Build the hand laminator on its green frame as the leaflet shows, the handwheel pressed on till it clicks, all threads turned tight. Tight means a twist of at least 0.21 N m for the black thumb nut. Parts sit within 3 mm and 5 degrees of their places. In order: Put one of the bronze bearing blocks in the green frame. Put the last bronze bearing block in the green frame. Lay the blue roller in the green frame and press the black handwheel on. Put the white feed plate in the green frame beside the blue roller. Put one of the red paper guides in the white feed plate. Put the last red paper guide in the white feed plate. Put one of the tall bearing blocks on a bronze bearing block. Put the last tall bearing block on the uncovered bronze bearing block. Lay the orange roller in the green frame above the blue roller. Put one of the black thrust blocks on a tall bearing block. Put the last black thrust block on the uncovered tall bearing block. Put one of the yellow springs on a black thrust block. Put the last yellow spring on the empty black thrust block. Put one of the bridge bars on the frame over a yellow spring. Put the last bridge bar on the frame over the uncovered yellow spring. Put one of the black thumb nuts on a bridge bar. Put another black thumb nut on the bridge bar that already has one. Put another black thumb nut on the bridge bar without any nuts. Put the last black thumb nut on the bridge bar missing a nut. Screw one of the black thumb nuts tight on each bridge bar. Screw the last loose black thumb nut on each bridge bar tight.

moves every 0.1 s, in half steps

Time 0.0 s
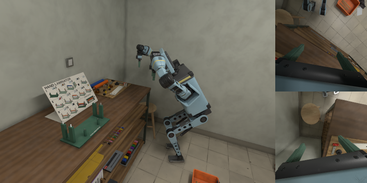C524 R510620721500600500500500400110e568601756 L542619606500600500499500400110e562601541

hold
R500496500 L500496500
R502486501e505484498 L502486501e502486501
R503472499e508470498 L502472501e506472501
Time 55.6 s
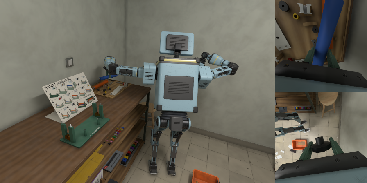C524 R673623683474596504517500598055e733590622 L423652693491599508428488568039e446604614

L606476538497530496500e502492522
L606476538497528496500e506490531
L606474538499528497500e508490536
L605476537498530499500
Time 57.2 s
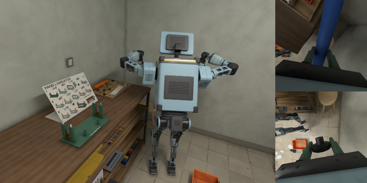C524 R673623683474596504517500598055e733589622 L514637723500600503505497600039e471596658

L603486536499530502500e571488558
L605484537500530500500e580486558
L604486535498528499500e585490554
L604486535497528501500e592490549
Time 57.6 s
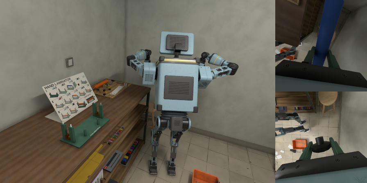C524 R673623683474596504517500598055e733590622 L537635731500600502527498596039e488594670

L601490535497528501500e597486543
L595488534500526500500
L583490528500522500500
L560492518499518502500
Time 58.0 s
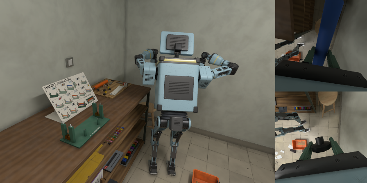C524 R673623683474596504517501598055e733589621 L557633737500600500546500589039e509592678

L538494513500512500500
L519494508
hold
hold
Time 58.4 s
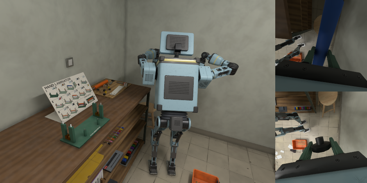C524 R673623683474596504517501599055e733589621 L563633739500600500550500586039e515592679

hold
hold
B499501506
B497503515
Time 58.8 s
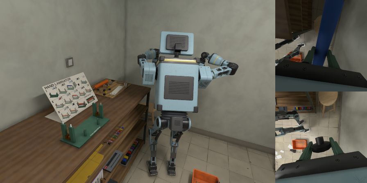C524 R672623684474596504516501599055e732589622 L561633739500600500549500587039e515592678

B495505526
B493507537
B491508547
B490510555
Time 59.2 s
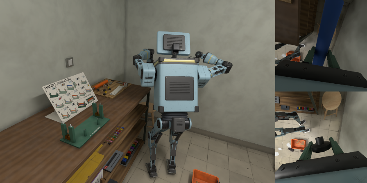C524 R656623689474596501504501600055e725589634 L539633731500600500538500592039e502592667

B488511562
B487512569
B486513574
B485514577
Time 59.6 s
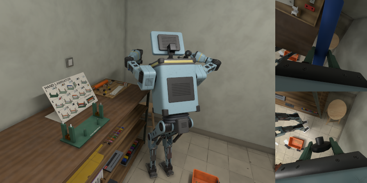C524 R627623695474596495483501599055e707589654 L504633710500600500518500598039e482592642

B485514579
B485513580
B485513578
B485513575
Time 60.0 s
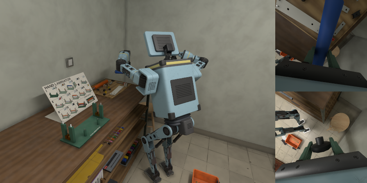C524 R594623693476597489460501592055e681589673 L470633679500600500494500600039e465592607

B486513571
B488512565
B489510558
B491509550
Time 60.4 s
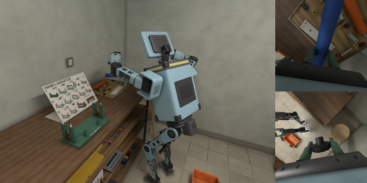C524 R568623686479597485444501583055e656589683 L449633649500600500476500597039e458592576

B492507541
B494505531
B496504520
B499502509
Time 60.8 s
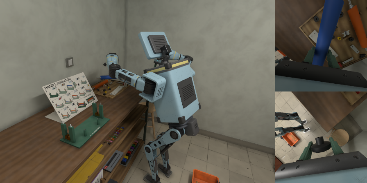C524 R557623681480597483437500578055e643589686 L443633635500600500468500595039e457592560

B500501506
B501503512
B501506524
L497496496500500500500 B500509535
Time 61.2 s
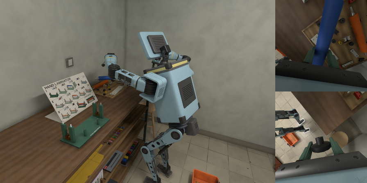C524 R550623679480596482433501574055e637590688 L438633627500600500463500593039e456592555

B500512545
B500515553
B501516561
B501518568
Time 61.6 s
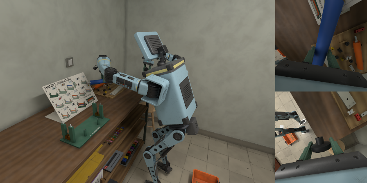C524 R525623668484596479422501562055e612589690 L423633597500600500448500585039e453592531

B501519574
B500520577
B500521579
B500521580
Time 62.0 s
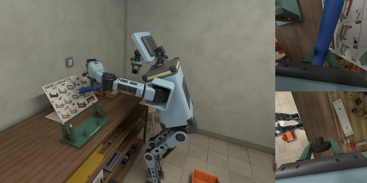C524 R495623645489596476409501542055e574589687 L411633553500600500430500571039e456592496

B500520579
B500520577
B501519573
B501518567
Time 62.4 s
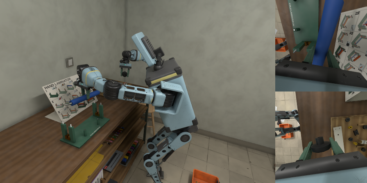C524 R471623617495597474402501521055e538589676 L410633508500600500415500553039e467592463

B500516560
B500513553
B501511544
B501509534
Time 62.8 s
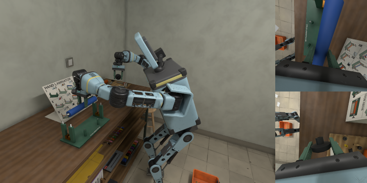C524 R459623595499597474400501506055e515589663 L416633479500600500408500540039e479592441

B500506523
B500503512
hold
hold
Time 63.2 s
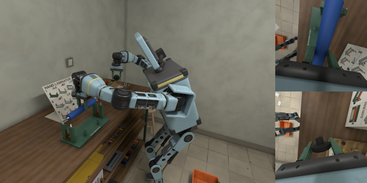C524 R457623591500596474400500503055e509589659 L417633473500600500407500537039e483592435

hold
hold
hold
hold
hold
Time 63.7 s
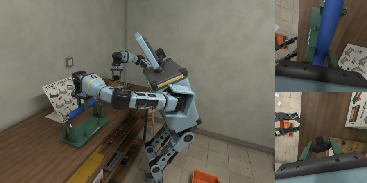C524 R457623591500596474400500503055e509589659 L417633473500600500407500537039e483592436

R497506485500502500500 L501504514500502500500
R493512467500506500500 L502514526
R488522446500510500500 L501532528500504500500
R483532430500514500500 L499548522
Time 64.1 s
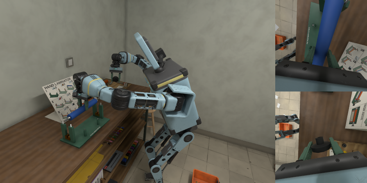C524 R455626584499597474400501507055e504588656 L417637478500600500408500539039e483594437

R480538415500518500500 L500566513
R477542406499518502500e439478449 L502572505
R478546405499518502500e438476442 L503574499
R479550407499518502500 L501566498
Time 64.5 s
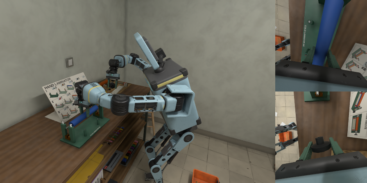C524 R450635565495597475402500520055e491583646 L417653479500600500408500539039e482602437

R478554409499518502500 L500552500
R477556411500518500500 L502534501
R480560415500518500500e442500422 L502514501
R481566420499516502500
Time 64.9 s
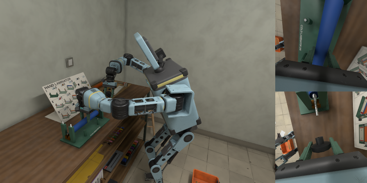C524 R445648546492597476406500533055e477583630 L417662479500600500408500539039e482607436

R485576438499512502500 L500494500
R489584460497508501500
R494578481
R497560489e487524482
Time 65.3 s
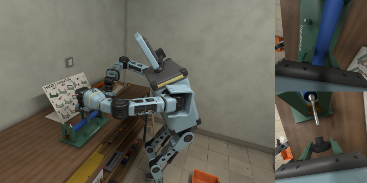C524 R442665536490597476408500539055e470590620 L417662479500600500408500539039e482607436

R494536486
R492516480
R496506486
R497500496
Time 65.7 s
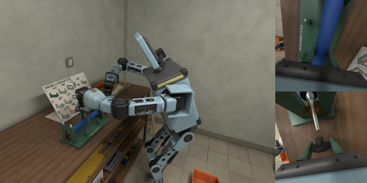C524 R441670533490596476408500539055e468591616 L417662479500600500408500539039e482607436

hold
hold
hold
hold
L500502500501500498500
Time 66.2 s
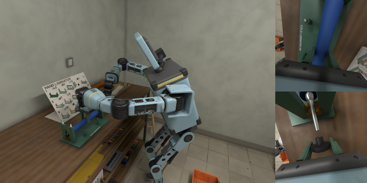C524 R441670533490596476408500539055e468591616 L417662479500600500408500539039e482607436

L500510500
L500514500
L500512500
L502512501e500500500
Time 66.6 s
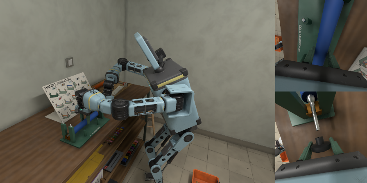C524 R441670533490596476408500539055e468591616 L417664479501600502408501539039e482609437

L502514501e500500500
Le499500502
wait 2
L499500502
L499494502
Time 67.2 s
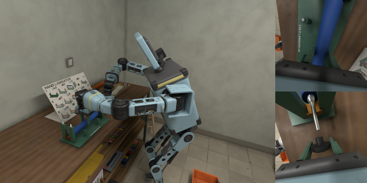C524 R441670533490596476408500539055e468591616 L417665479502600502408501539039e482609437

L501488503495500502500
L504484502494500503500
hold
L502492501
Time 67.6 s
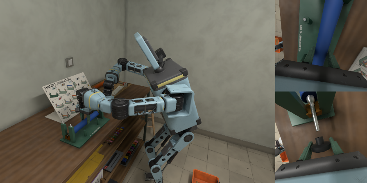C524 R441670533490596476408500539055e468591616 L418663479500600499408500539039e482608437

hold
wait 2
L500496500
L498498499498500499500
L498504499
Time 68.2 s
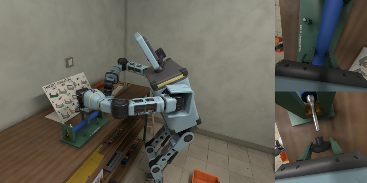C524 R441670533490596476408500539055e468591616 L417664479501600498408501539039e482608437

L500508500
L500512500
L500512500
L500508500
hold
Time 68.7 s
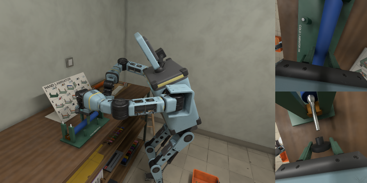C524 R441670533490596476408500539055e468591616 L417665479501600500408501539039e482609437

hold
L500492500
L502474501
L501452503
L501440503
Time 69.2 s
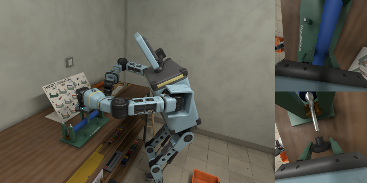C524 R441670533490596476408500539055e468591616 L417662480501600498408502539039e482606437

L501438503
L500442500e502466501
L500442500e501466503
L502442501e504468502
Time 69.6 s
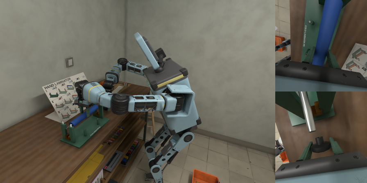C524 R441670533490596476408500539055e468591616 L417649480501600498408501539039e482600438

L501440503e501470507
L502442501e504472505
L502450501498500504500e500474504
L502460501497500505500e503478499
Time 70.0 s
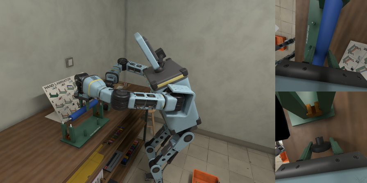C524 R441670533490596476408500539055e468591616 L418638480500600498408501539039e482594439

L502480501e499488502
L500490500e503494499
hold
hold
